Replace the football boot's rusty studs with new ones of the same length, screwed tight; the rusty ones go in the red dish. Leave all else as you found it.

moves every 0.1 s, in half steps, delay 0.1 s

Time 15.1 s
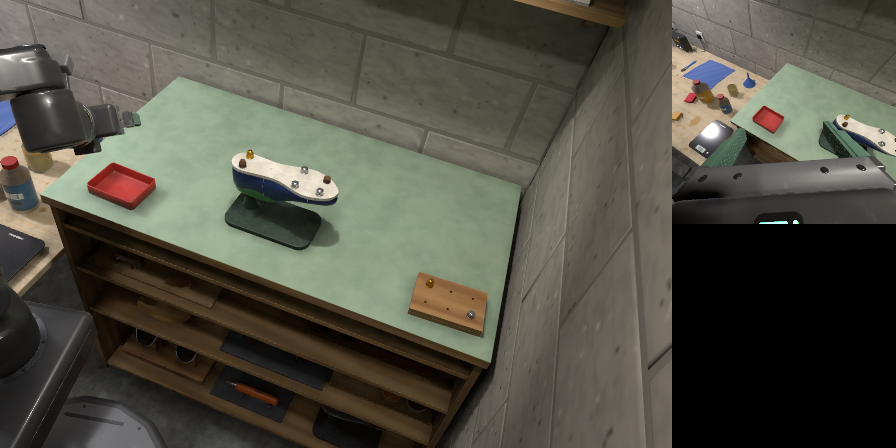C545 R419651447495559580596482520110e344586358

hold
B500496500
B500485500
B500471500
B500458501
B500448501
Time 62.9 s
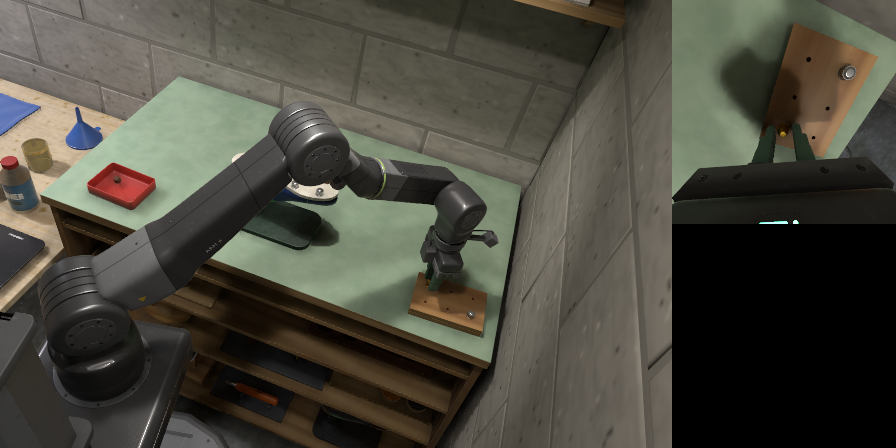C545 R585733442500600500512500401024e508628419

hold
R497498499499502498476
hold
hold
hold
hold
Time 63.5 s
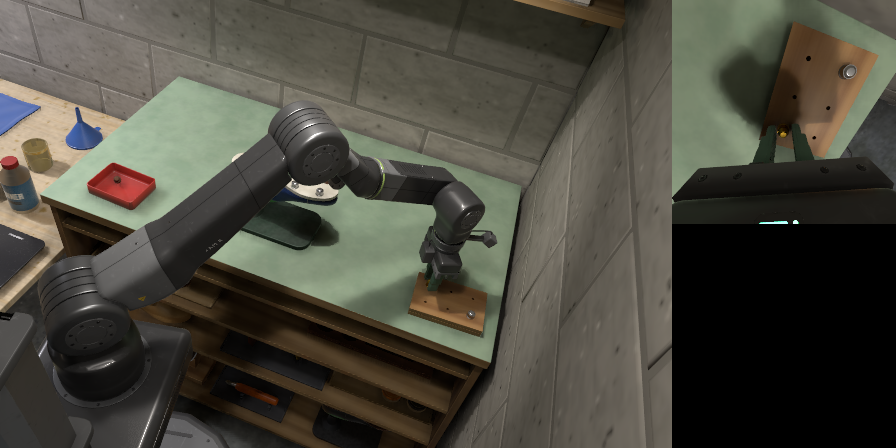C545 R585733442500600500511500401015e507628419

hold
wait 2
R499484498
R497470499
R486452504503498497500
R473438509504496494500
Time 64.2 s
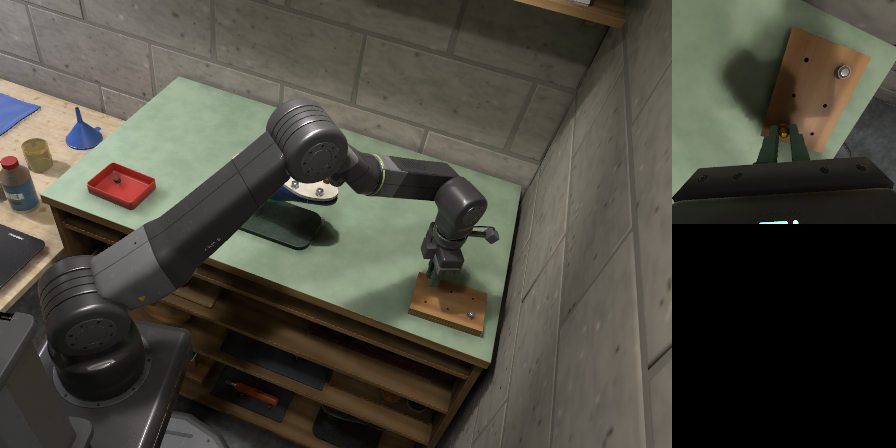C545 R584727442501600501512500401015e505624419

R456428519506492489500
R442428527510490483500
R430432534514488477500
R424436536518488475500
R420442538520486474500
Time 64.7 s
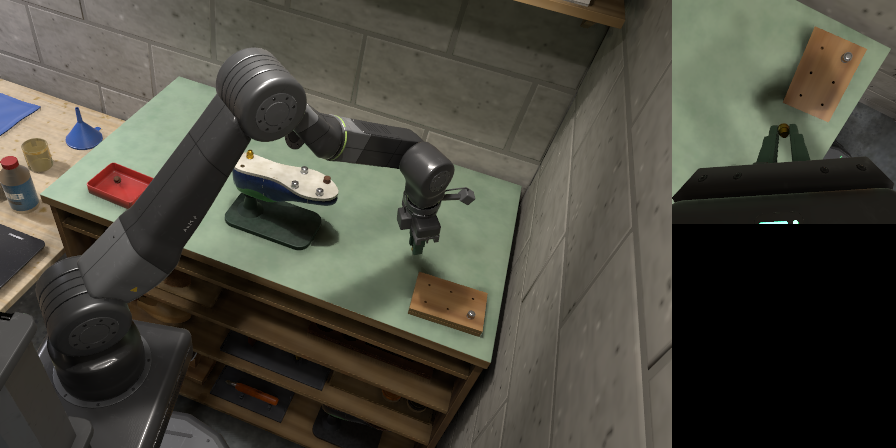C545 R568708451519597512522508403015e484602414

R419446539520486474500
R415450540520484474500
R413452541519484477500
R411456542515482483500
R409460541509482490500
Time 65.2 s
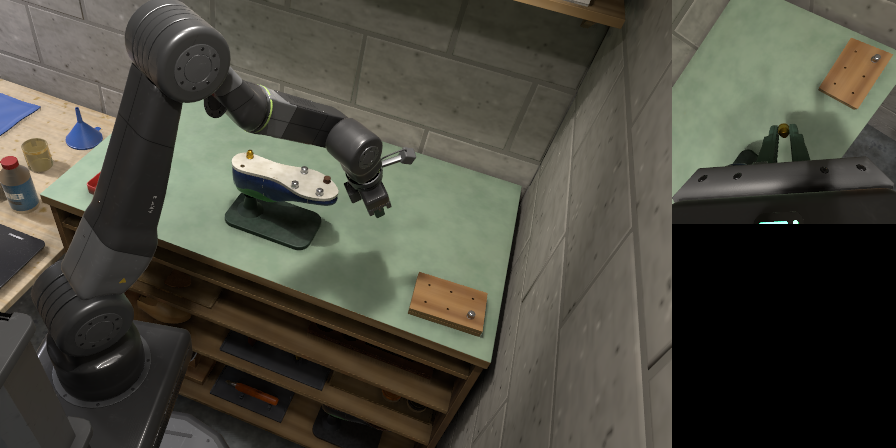C545 R545695462536587532540517410015e459587407

R403464539502480499500
R401468538494478507500
R402472535484480513500
R404478534477480518500
R405480532475478519500
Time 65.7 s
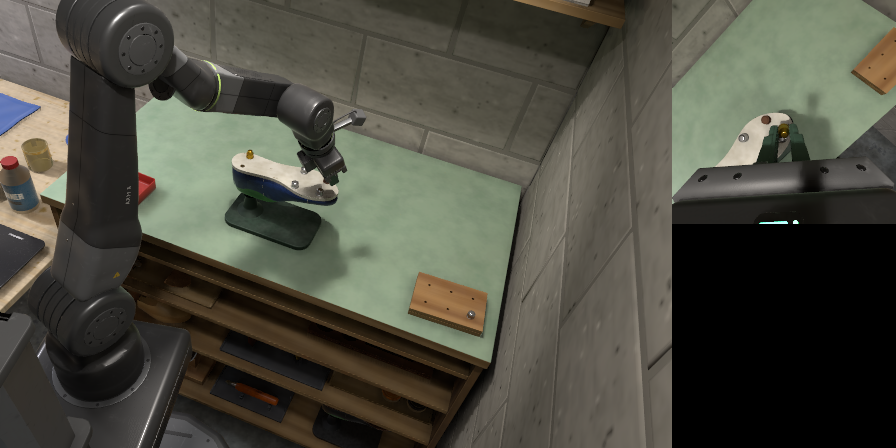C545 R518687473524592530555513418015e446583403

R407484531475478519500
R407486531475478517500
R404488530474478515500
R400494531474476515500
R401500533475476513500
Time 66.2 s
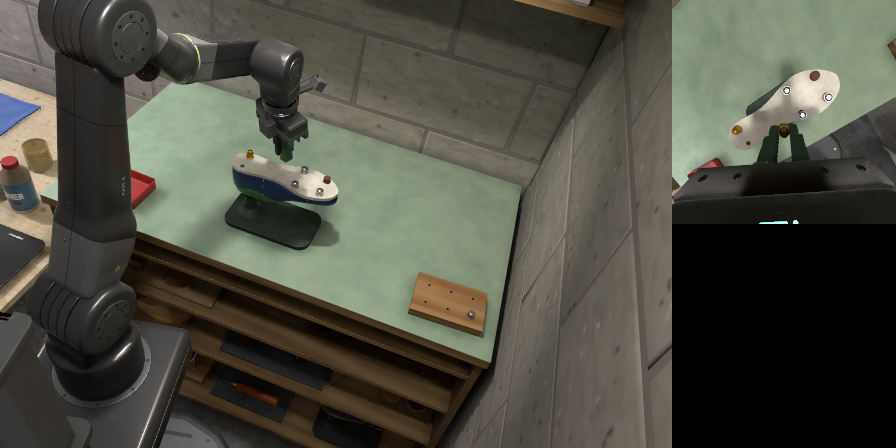C545 R492683482506599511571503429015e441583408

R411510531480478509500
R426520525485482506500
R449526517493488505500
R472526510499492503500
R488516503
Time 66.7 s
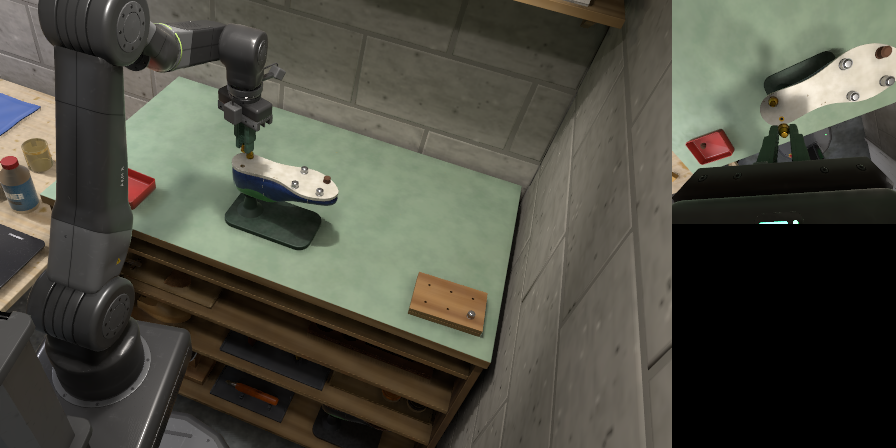C545 R475689488500600500580500440015e438586416

hold
hold
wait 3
R500500496
hold
hold
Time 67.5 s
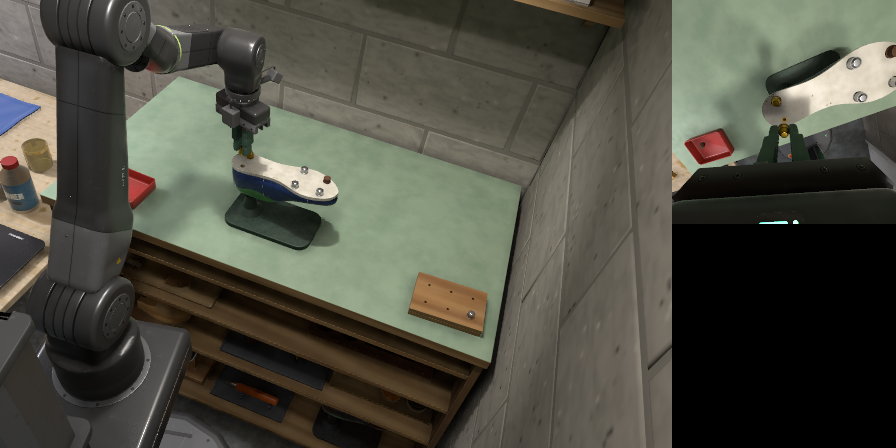C545 R475690488500600500580500441015e438586416

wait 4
R499516498
R499530498
R499530498
R499522498
R499514498
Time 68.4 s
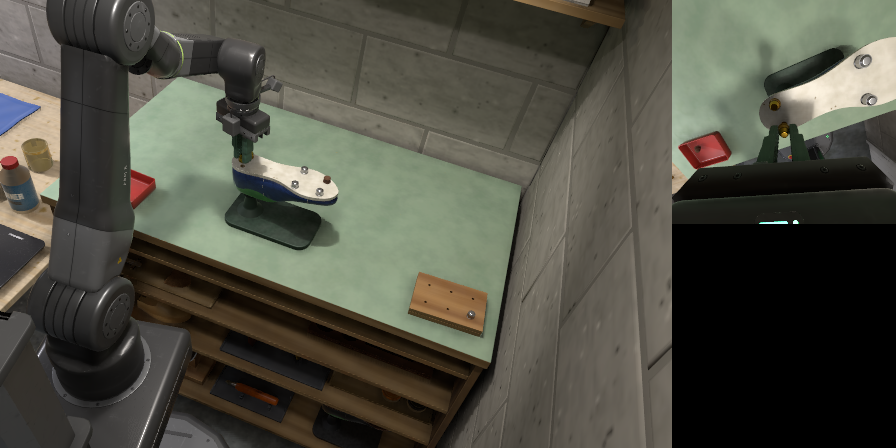C545 R475696488500600500580500441015e438587419

R499508498
R499508498
R499508498
hold
hold
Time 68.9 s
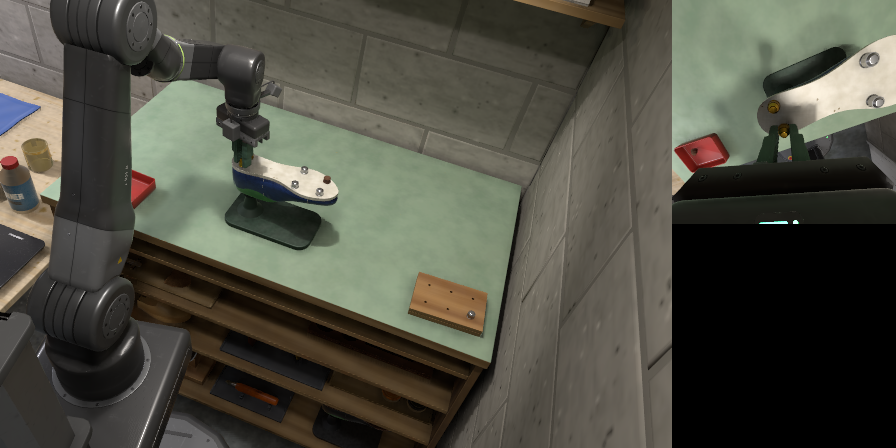C545 R475698488500600500580500441015e439588420

R500502500502546499500
R500502500502590499500
R500502500500604500500
R500502500500606500500
R499502498502606499500
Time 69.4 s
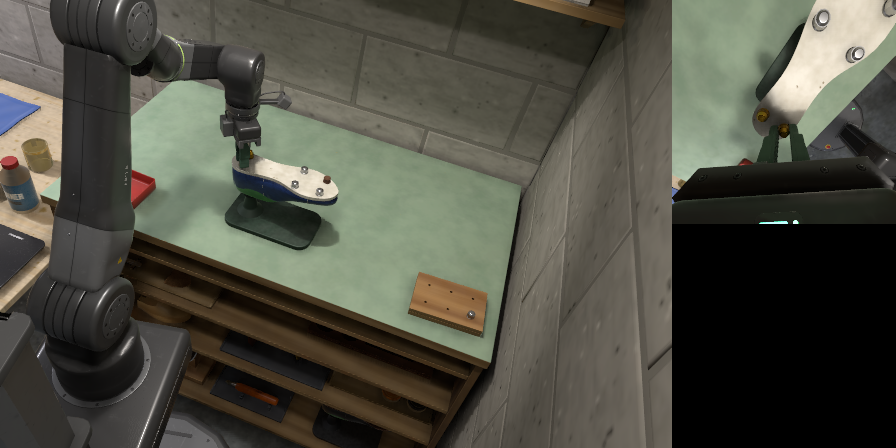C545 R475698488500600500520500402015e439588420

R499502498500606500500
R499502498500606500500
R499502498500606500500
R499502498500606500500
R499502498500606500500
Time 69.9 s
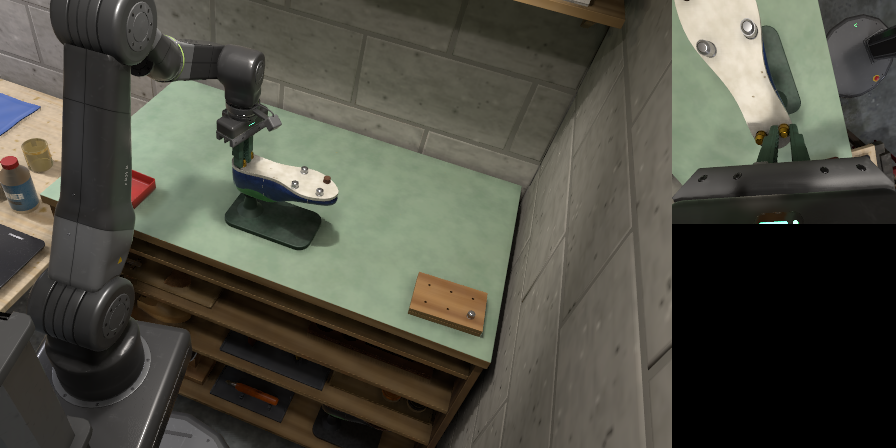C545 R475698488500600500427500431015e439587420

R499502498500606500500
R499502498500606500500
R499502498500606500500
R499502498500606500500
R499502498500606500500
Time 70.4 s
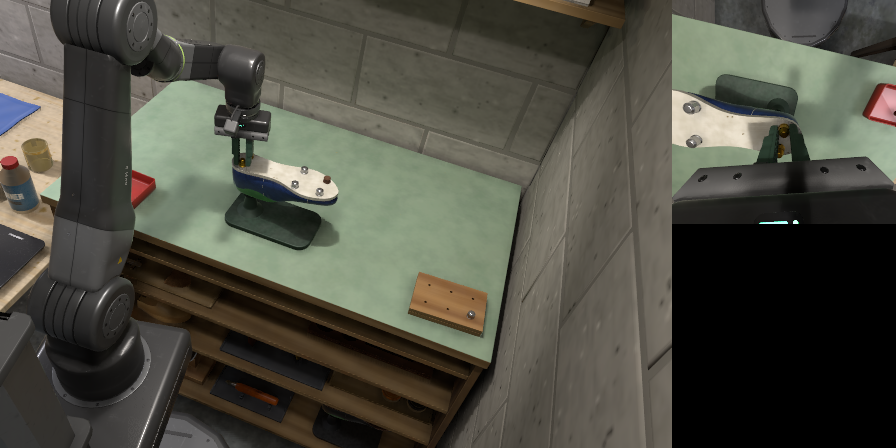C545 R475698488500600500403500525015e439588420

R499502498500608500500
R499502498500606500500
R499502498500606500500
R499502498500606500500
R499504498500606500500
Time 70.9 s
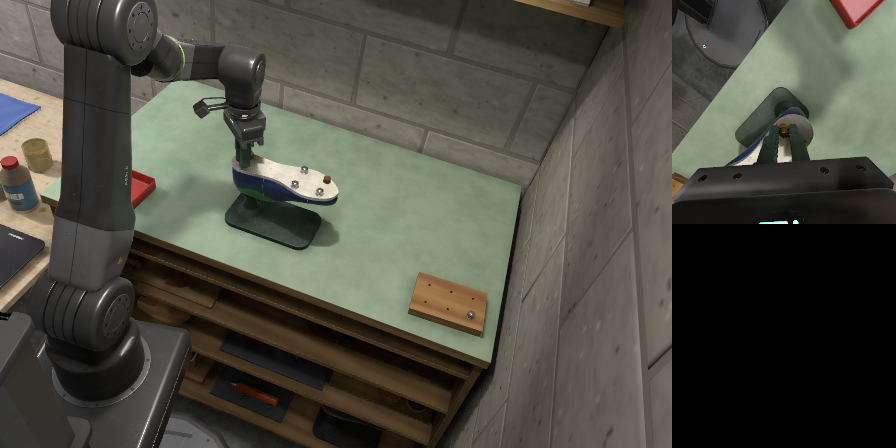C545 R475698488500600500470500595015e439588420

R497504499500606500500
R497504499500606500500
R497504499500606500500
R497504499500606500500
R497504499500608500500
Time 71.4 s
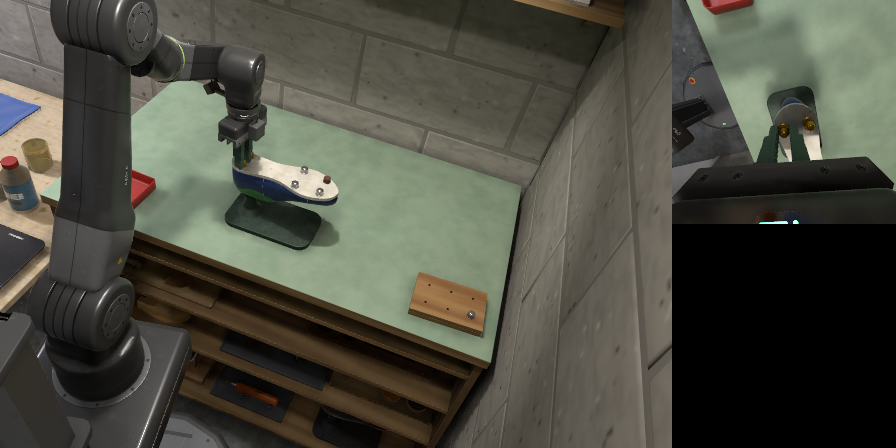C545 R475698488500600500564500576015e439588420

R499504498500608500500
R499504498500606500500
R499504498500598500500
R497504499500562500500
hold
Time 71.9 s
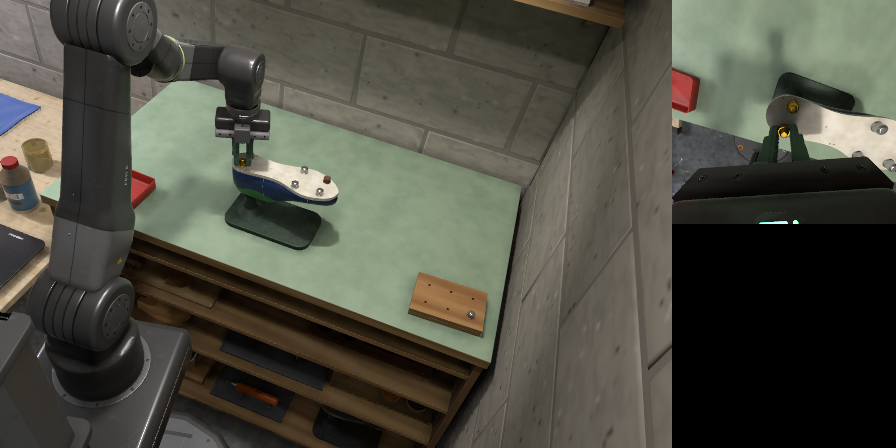C545 R475698488500600500600500500015e439587420

hold
hold
R499500498
hold
hold
hold
R499498498
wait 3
R499498498500500500514
R499498498500500500509
hold
hold
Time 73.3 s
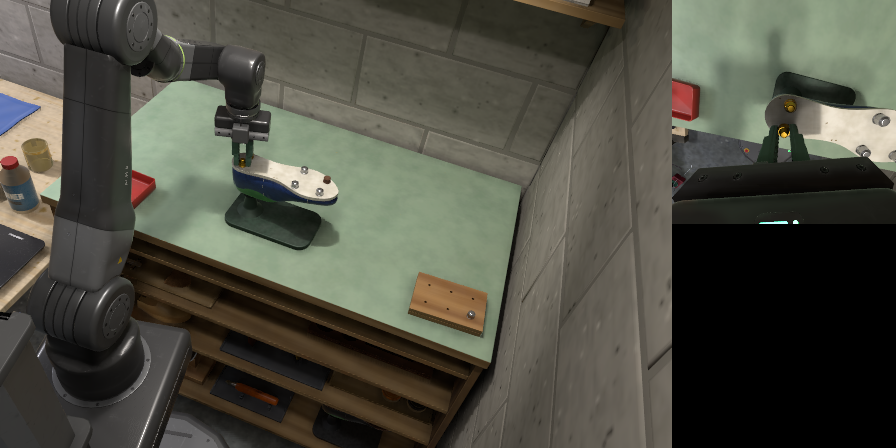C545 R475698488500600500600500499024e439587420

hold
hold
R499500498500490500500
R499502498500450500500
R497502499500412500500
R497502499500396500500
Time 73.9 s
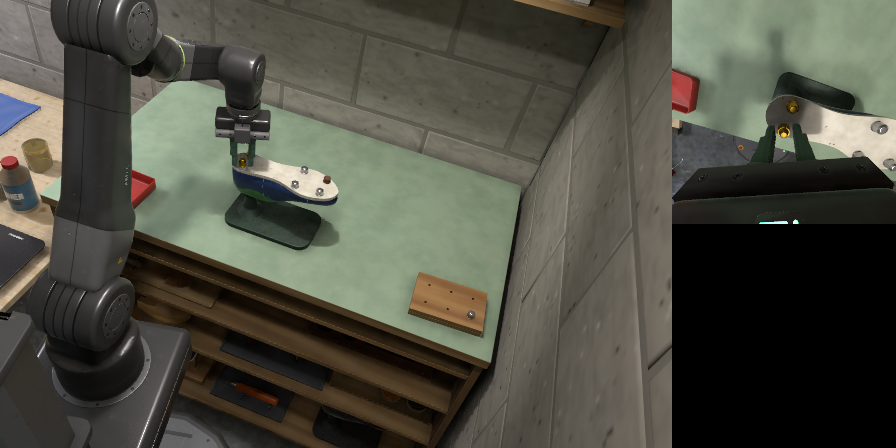C545 R475698488500600500597500525024e439588420

R499500498500394500500
R499498498500394500500
R499498498500394500500
R499498498500394500500
R499498498500392500500
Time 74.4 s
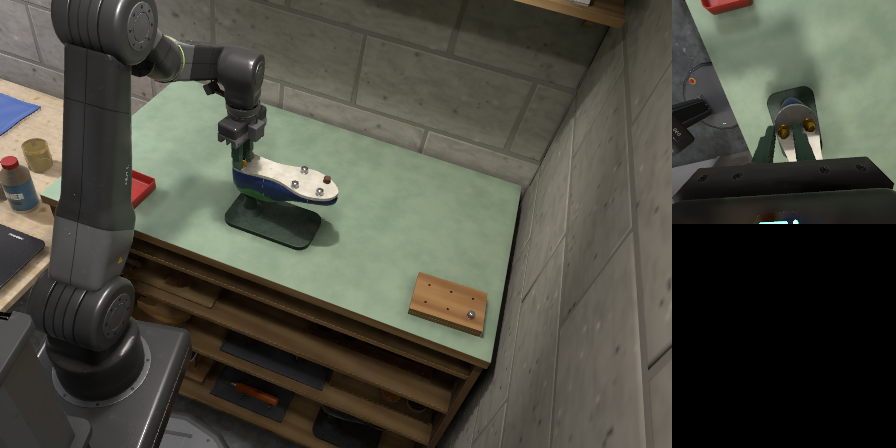C545 R475699488500600500529500596024e439588421

R499498498500392500500
R499500498500394500500
R499500498500394500500
R499498498500394500500
R499498498500394500500
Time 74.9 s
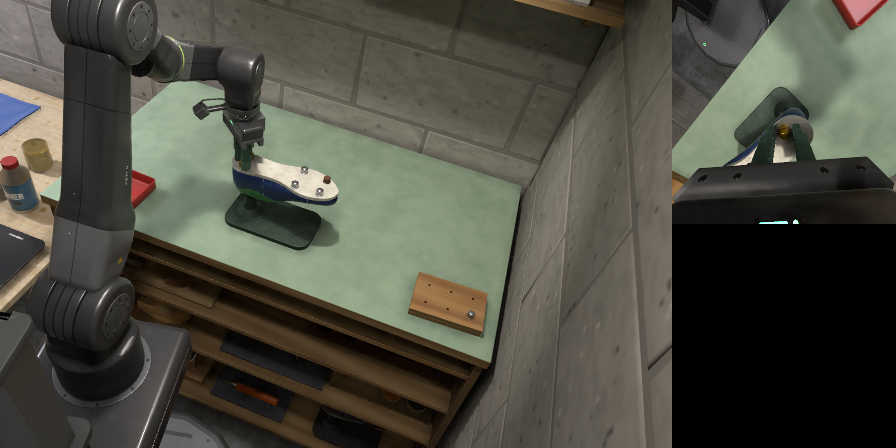C545 R475699488500600500433500574024e439588420

R499498498500394500500
R499498498500394500500
R499498498500392500500
R499498498500392500500
R499498498500394500500
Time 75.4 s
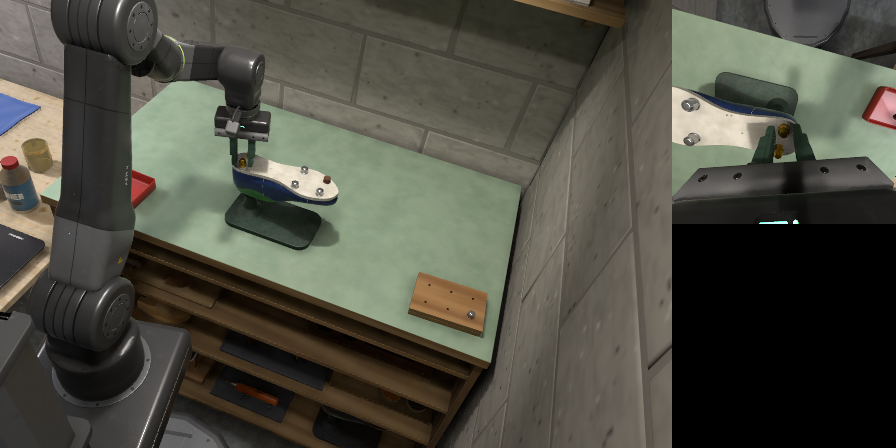C545 R475699488500600500402500481024e439588420

R498498496500394500500
R498500496500394500500
R499500498500394500500
R499498498500394500500
R499498498500392500500
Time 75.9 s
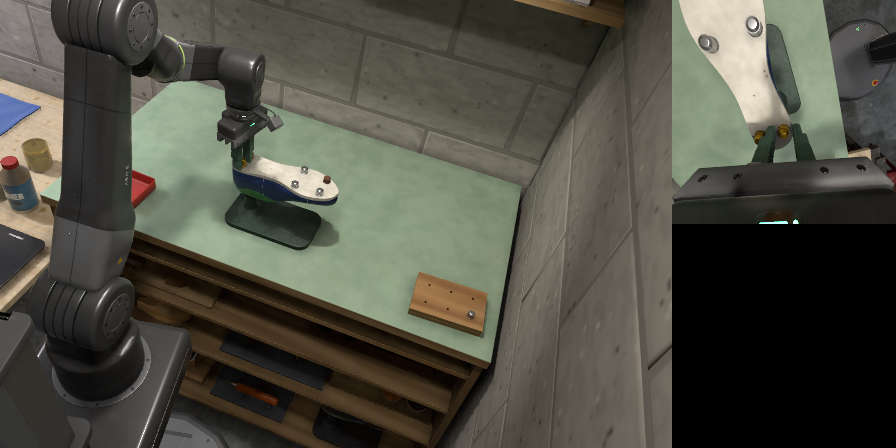C545 R475699488500600500465500406024e439588420

R499498498500392500500
R499498498502394499500
R499498498502394499500
R499498498500394500500
R499498498500404500500
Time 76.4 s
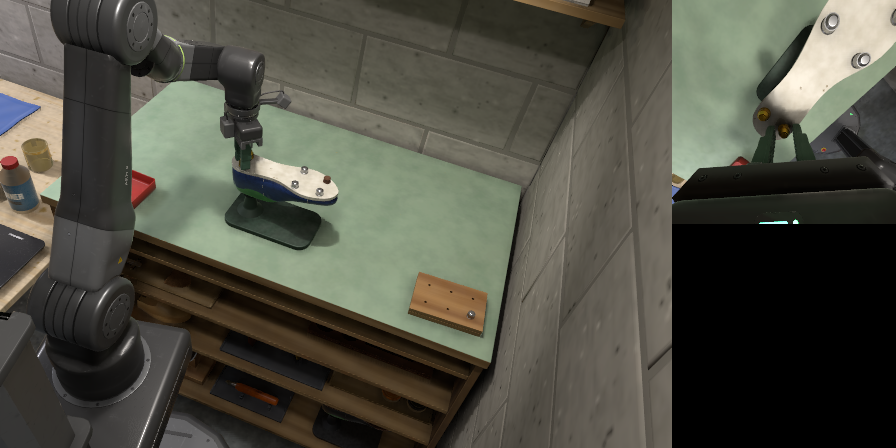C545 R475698488500600500563500422024e439588420

R499498498500444500500
R499498498500482500500
hold
R499500498500500500476
hold
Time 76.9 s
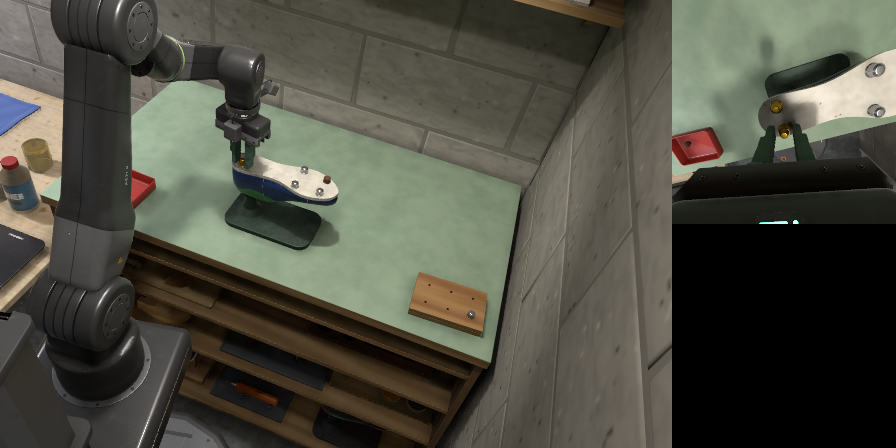C545 R475698488500600500586500449024e439588420

hold
hold
hold
hold
R499498498500546500500
R499498498500592500500
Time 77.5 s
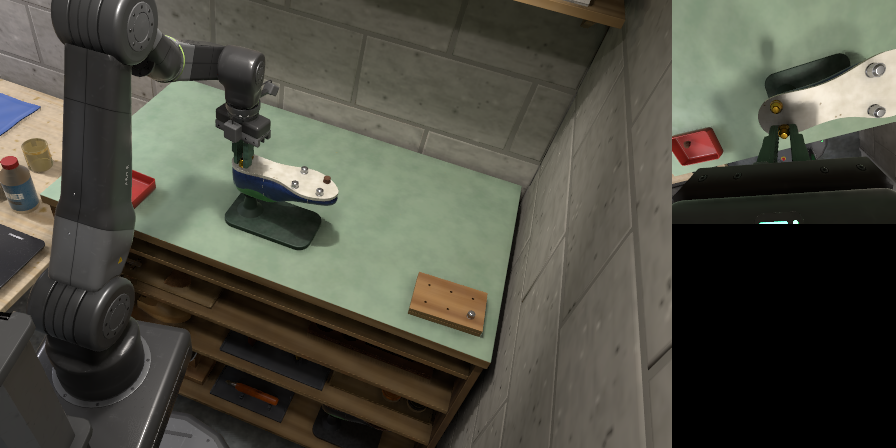C545 R475698488500600500583500445015e439588421

R499498498502606499500
R497498499502606499500
R497498499500606500500
R497498499500606500500
R497498499500606500500
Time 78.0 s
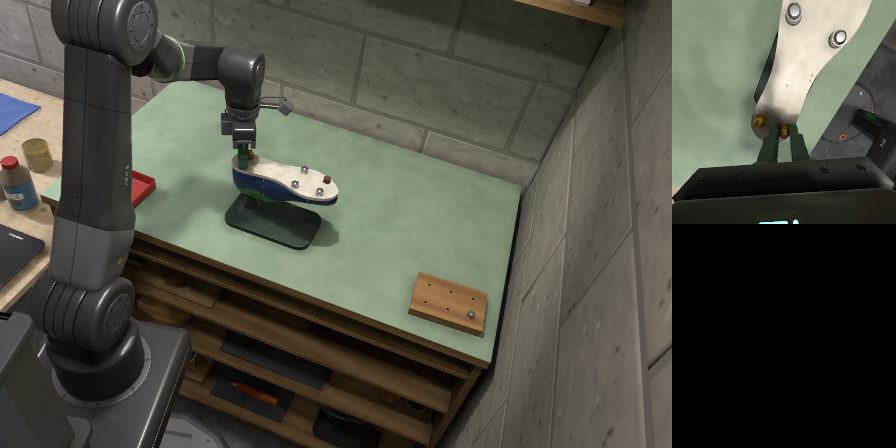C545 R475698488500600500497500400015e439588420

R497498499500608500500
R497498499500608500500
R497498499500606500500
R497498499500606500500
R497498499500606500500
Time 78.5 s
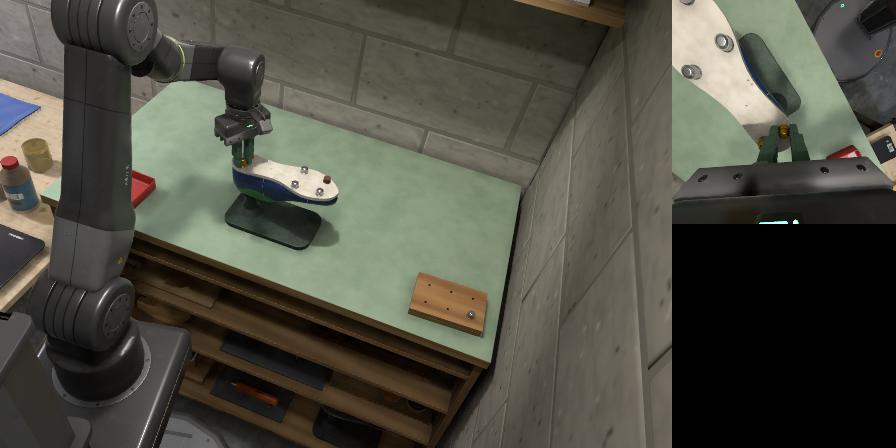C545 R475699488500600500413500451015e439588420

R497498499500606500500
R497500499500608500500
R499500498500608500500
R500500500502606499500
R500500500502606499500
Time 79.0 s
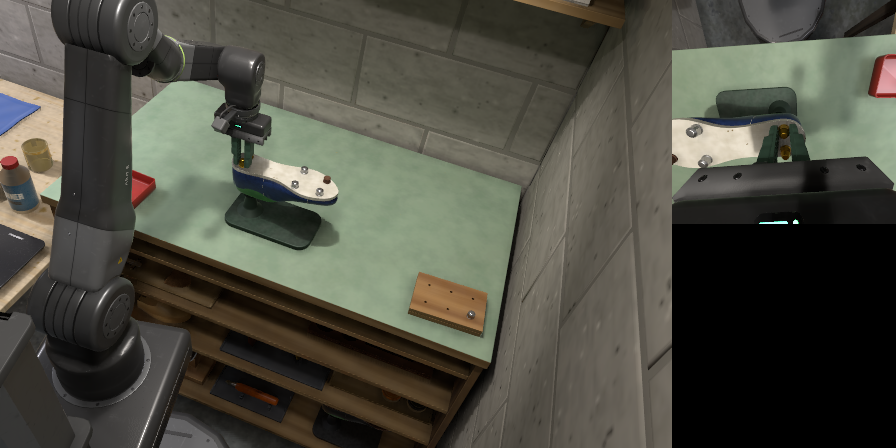C545 R475699488500600500413500550015e439588420

R500500500500606500500
R499500498500608500500
R499500498500608500500
R499500498500606500500
R499500498499606498500
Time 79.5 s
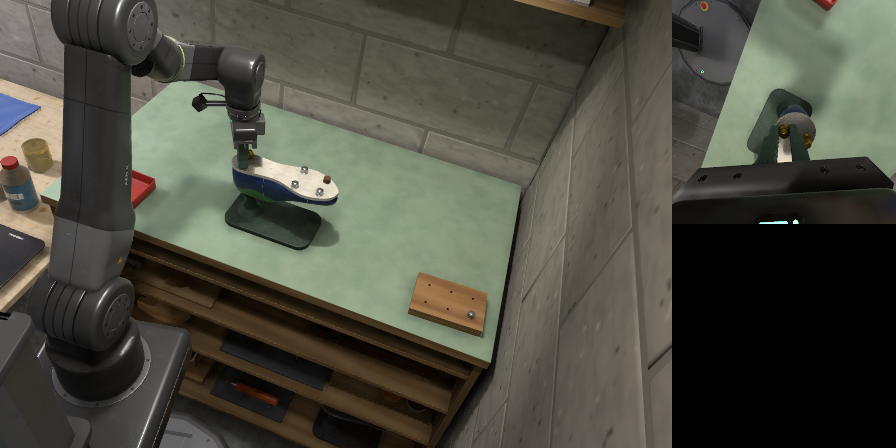C545 R475699488500600500498500600015e439588420

R499500498499606498500
R499500498500606500500
R499500498500608500500
R499500498500608500500
R499500498500606500500
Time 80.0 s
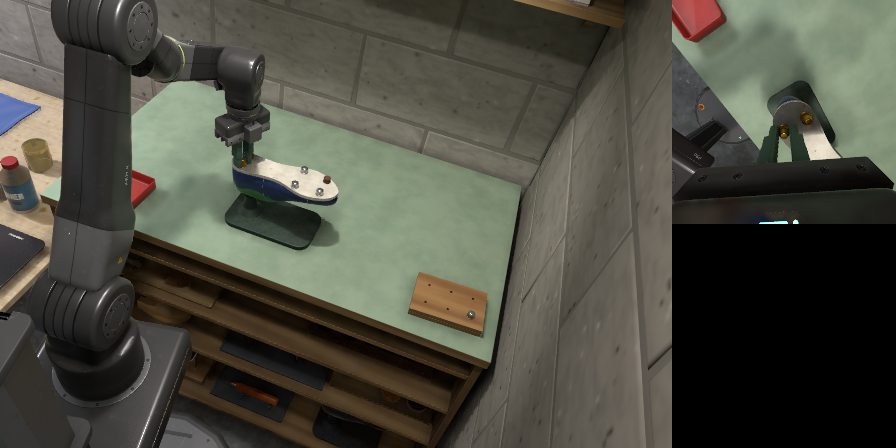C545 R475699488500600500585500553015e439588421

R499500498500598500514
R499500498500562500509
hold
hold
hold
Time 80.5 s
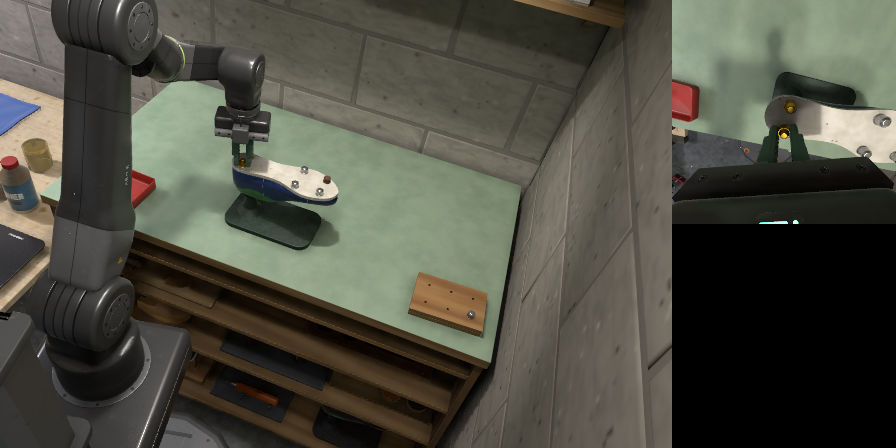C545 R475699488500600500600500498021e439588421

hold
R499498498500492500500
R499498498500454500500
R499498498500414500500
R499498498500398500500
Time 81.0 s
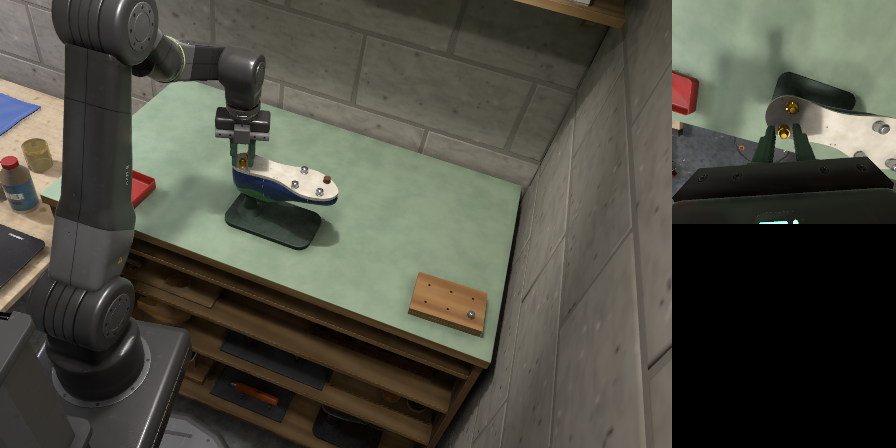C545 R475699488500600500597500523024e439588421

R499498498500394500500
R499498498500392500500
R499498498500394500500
R499498498501394502500
R499498498501394502500
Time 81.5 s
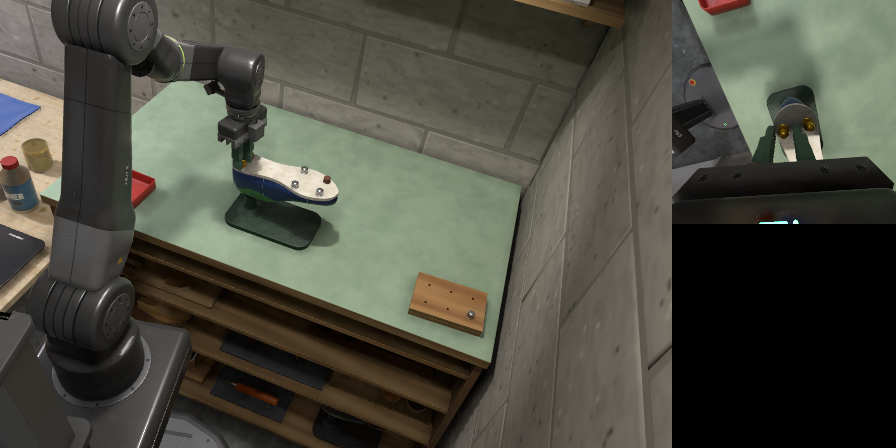C545 R475699488500600500531500595024e439588421

R499498498500394500500
R497498497500392500500
R497500497500392500500
R499500498500394500500
R499498498500394500500
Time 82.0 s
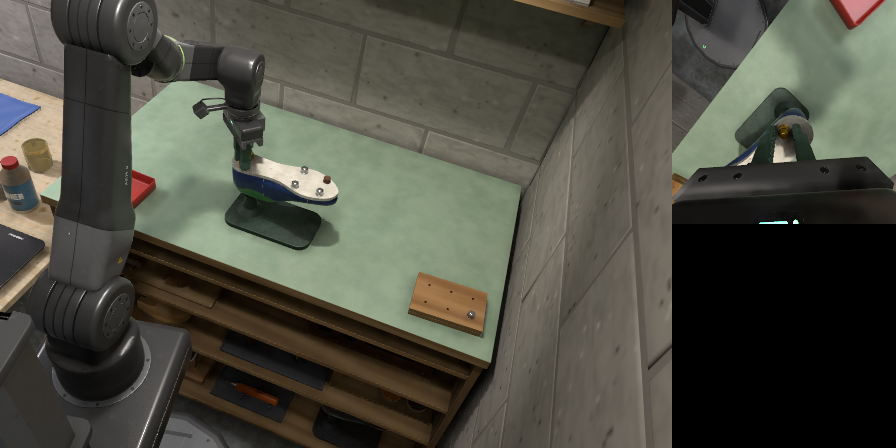C545 R475699488500600500434500576024e439588421

R499498498500394500500
R499498498500394500500
R499498498500394500500
R499498498500392500500
R499498498500392500500
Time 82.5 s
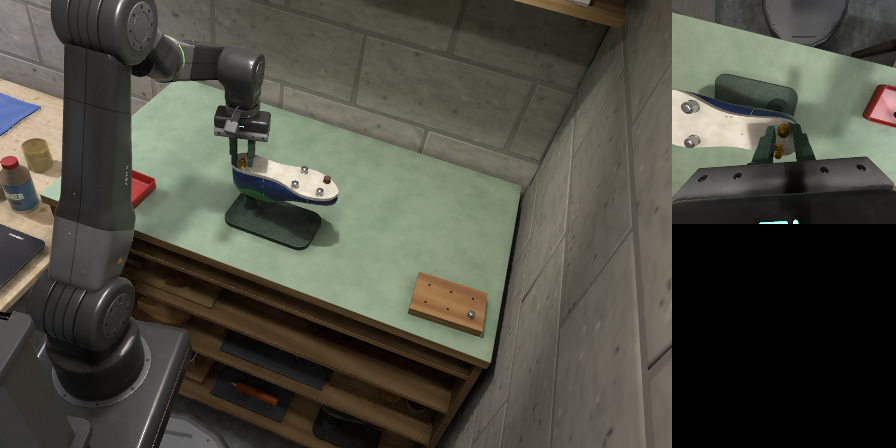C545 R475699488500600500401500483024e439588420

R499498498500394500500
R499498498500394500500
R499498498500394500500
R499500498500394500500
R499500498500394500500
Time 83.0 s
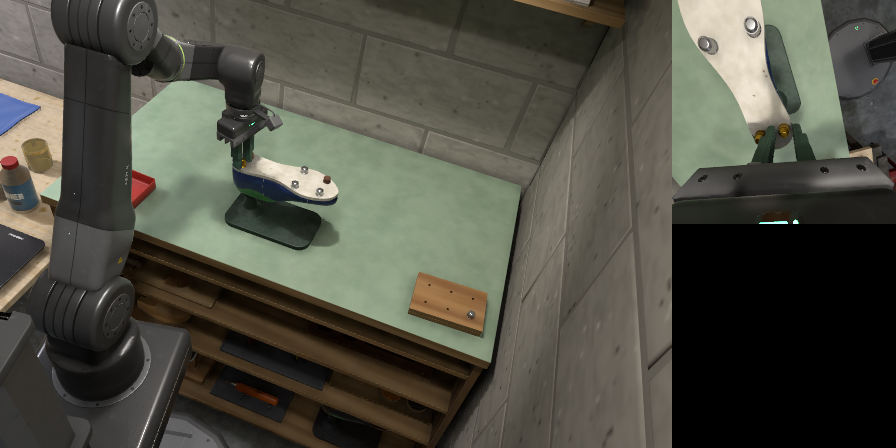C545 R475698488500600500463500407024e439588421

R499498498500394500500
R499498498500392500500
R499498498500392500500
R499498498501394502500
R499498498501402502500
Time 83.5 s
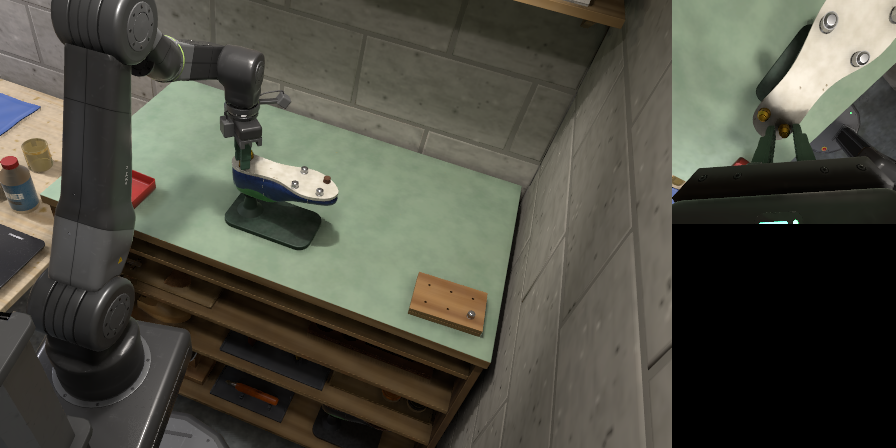C545 R475698488500600499561499421024e439588421

R499498498502440499500
R499498498502480499500
R498498496500496500500
R499500498500500500476
hold
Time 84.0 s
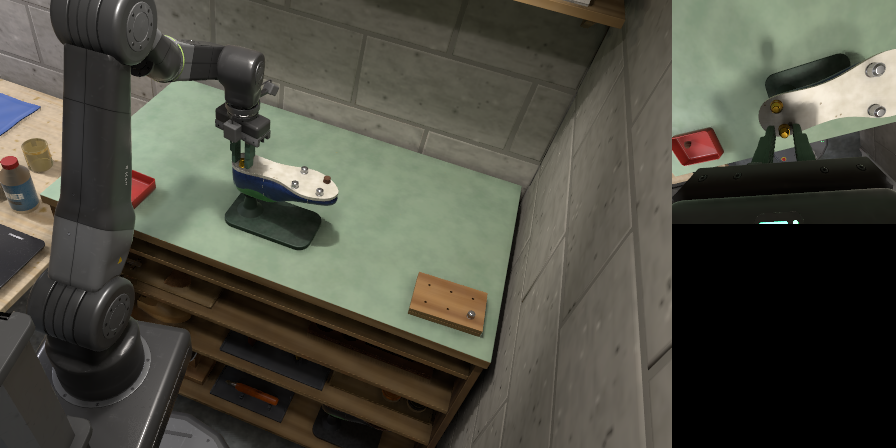C545 R475698488500600500586500449024e439588420

hold
hold
hold
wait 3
R499498498500546500500
R499498498500592500500
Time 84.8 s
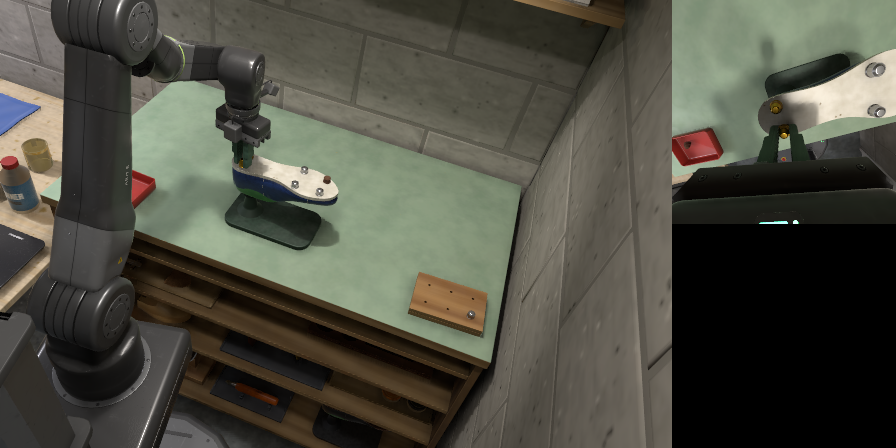C545 R475699488500600500583500444015e439588420

R497498499500606500500
R497498499500606500500
R497498499500606500500
R497498499500606500500
R497498499500606500500
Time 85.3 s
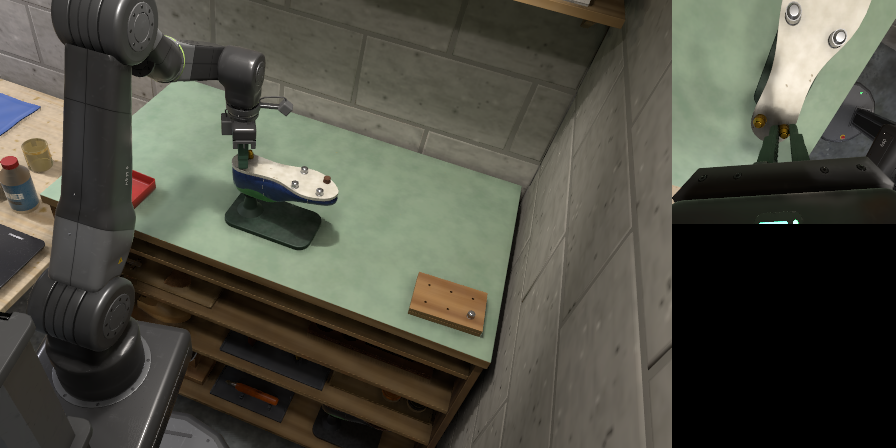C545 R475699488500600500497500400015e439588420

R497498499500606500500
R497498499500606500500
R497498499500608500500
R497498499500608500500
R498498501500606500500
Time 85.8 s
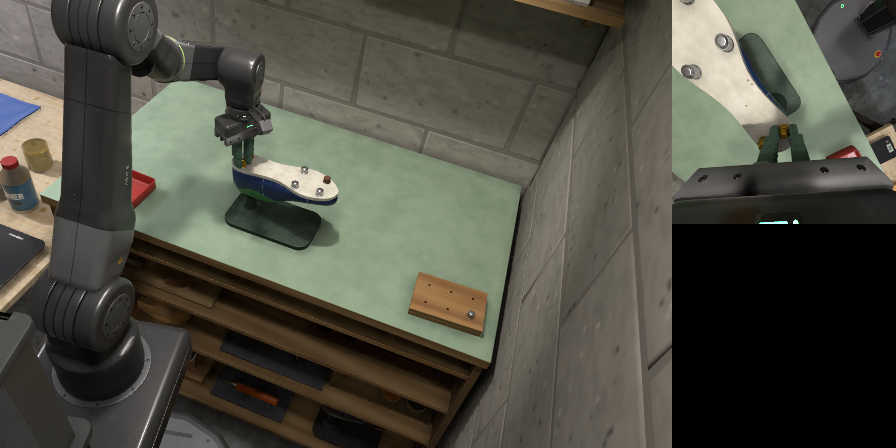C545 R475699488500600500413500451015e439588420

R498498501500606500500
R498498501502606499500
R498498501502606499500
R498498501500608500500
R500498500500608500500
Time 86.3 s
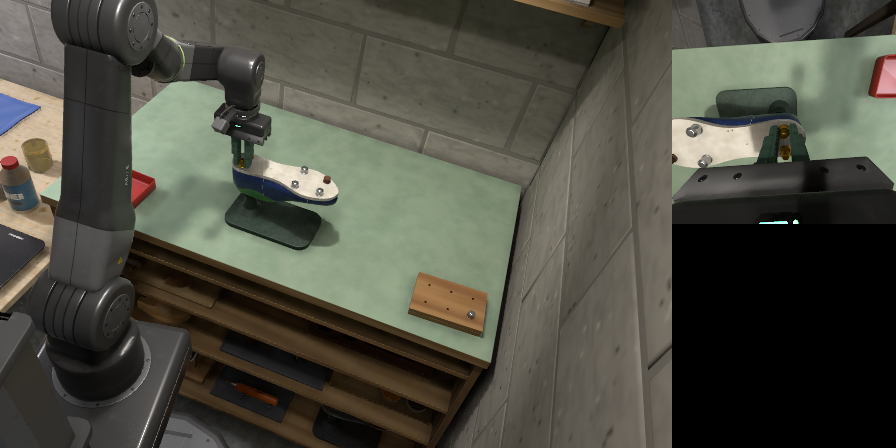C545 R475699488500600500413500549015e439588421

R500498500502606499500
R500498500501606497500
R500498500500606500500
R500498500500606500500
R499498498499608498500
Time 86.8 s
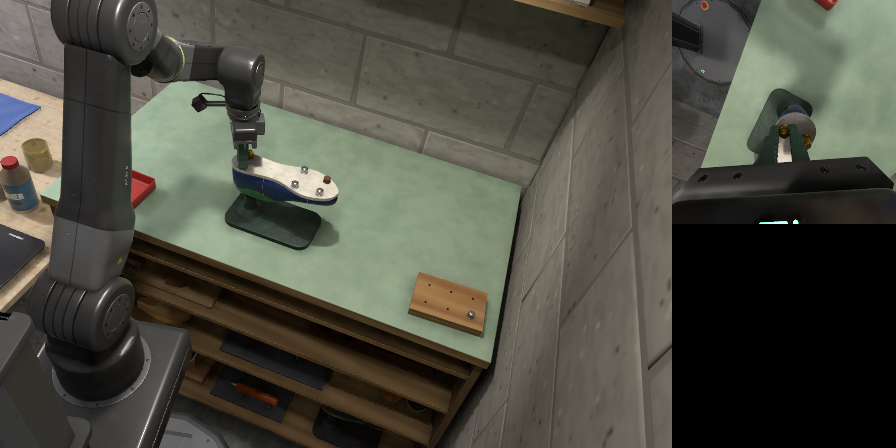C545 R475699488500600500497500600015e439588421

R499500498499608498500
R499500498500606500500
R499500498500606500500
R499500498500606500500
R499500498500606500500
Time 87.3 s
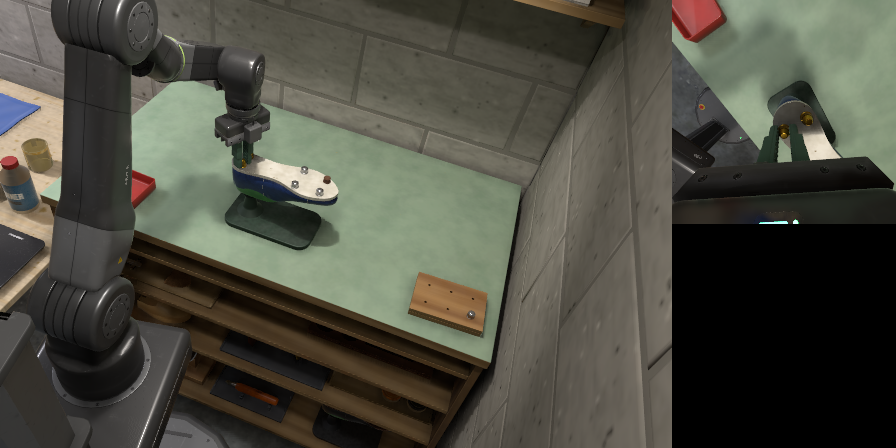C545 R475699488500600500584500554015e439588421

R499500498500600500514
R499500498500562500509
hold
R499500498500502500500
R499498498500492500500
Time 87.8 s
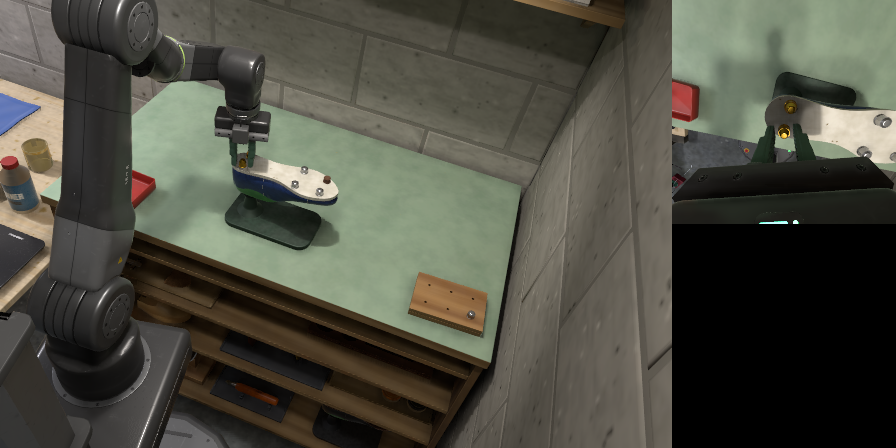C545 R475699488500600500600500499029e439588421

R499498498500454500500
R499498498500414500500
R499498498500398500500
R499498498500394500500
R499498498500392500500
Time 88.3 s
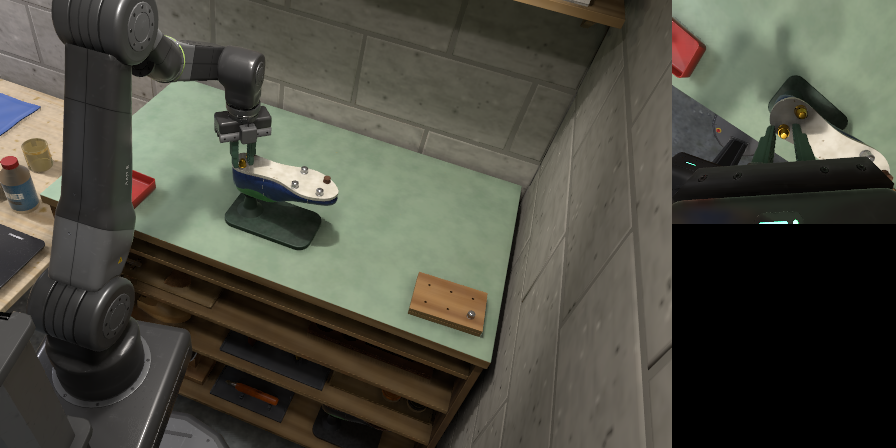C545 R475699488500600500581500559024e439588421

R499498498500392500500
R499498498500394500500
R498500496500394500500
R498500496501394502500
R499498498500394500500
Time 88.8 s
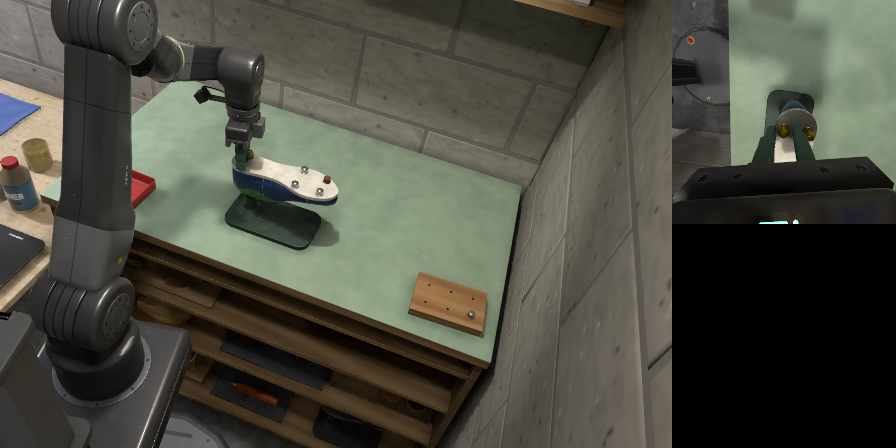C545 R475699488500600500490500600024e439588420

R499498498500394500500
R497498499500392500500
R499498498500392500500
R499498498500394500500
R499498498500394500500
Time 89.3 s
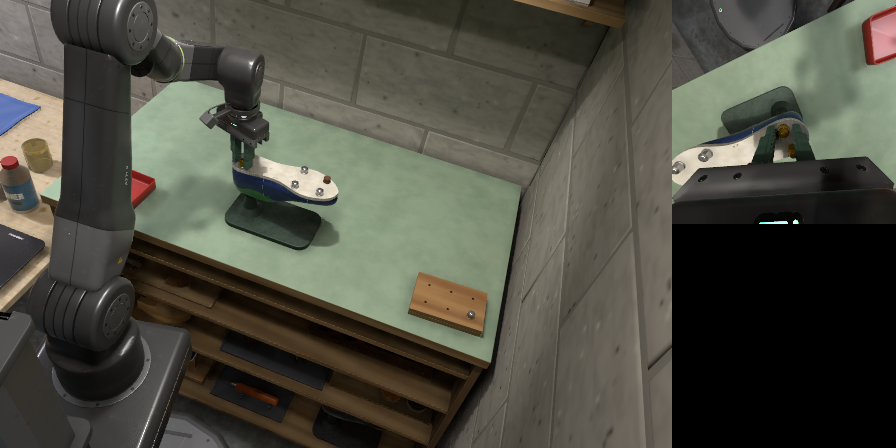C545 R475699488500600500410500543024e439588420

R499500498500394500500
R499500498500394500500
R499498498500394500500
R499498498500394500500
R499498498500392500500
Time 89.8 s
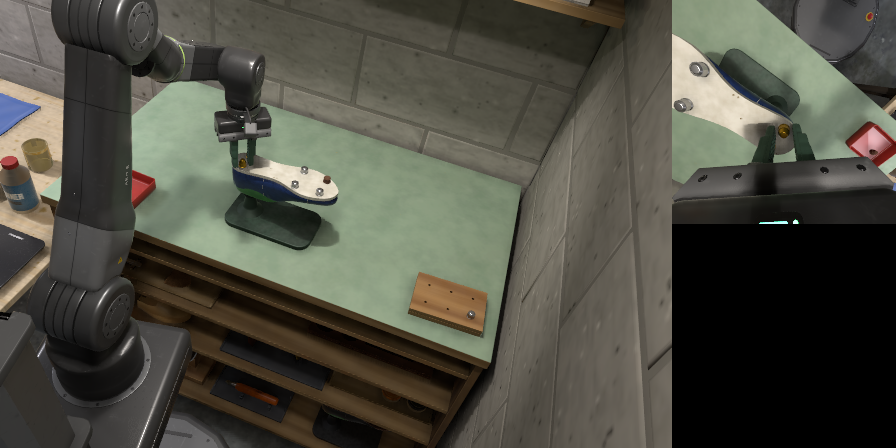C545 R475699488500600500416500445024e439588421

R499498498500392500500
R499498498500394500500
R499500498500394500500
R499500498502394499500
R499498498502394499500
